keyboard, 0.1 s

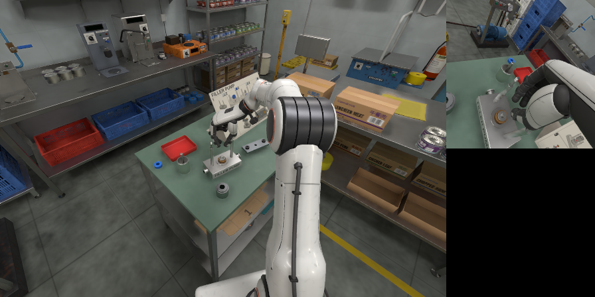R -2 583 680, -6 100 0, -98 -6 21, 11, tips 21 51 176, 34 83 178, 9 83 178, -14 57 94, -30 55 85. Base. Head -13 42. Camera 743, 0 67 74, 100 0 0

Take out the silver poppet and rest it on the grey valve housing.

> f10
